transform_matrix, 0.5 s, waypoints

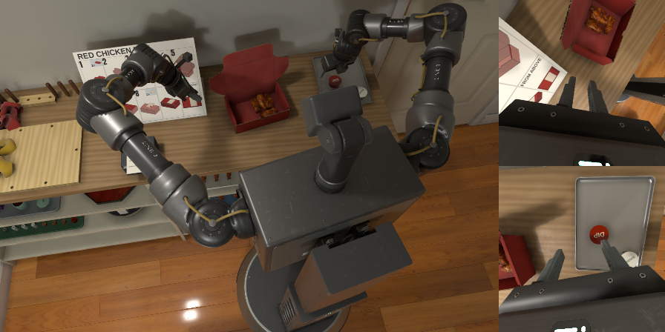R 596 -325 121, 31 0 -95, 1 -100 1, 70. L 616 187 182, 0 -46 -89, -98 -17 9, 24. Base. Camera -205 249 1226, 43 -13 -90, -33 -94 -3
right matrix: 0.951 0.007 0.308 0.596 0.009 -1.000 -0.004 -0.325 0.308 0.006 -0.951 0.121; gripper: 0.070
left matrix: 0.191 -0.982 -0.001 0.616 -0.869 -0.169 -0.465 0.187 0.456 0.089 -0.886 0.182; gripper: 0.024
base: 0.000 0.000 0.000

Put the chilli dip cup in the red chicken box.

right matrix: 0.952 0.006 0.306 0.605 0.008 -1.000 -0.007 -0.370 0.306 0.009 -0.952 0.086
left matrix: 0.191 -0.982 -0.001 0.616 -0.870 -0.169 -0.464 0.187 0.455 0.089 -0.886 0.181
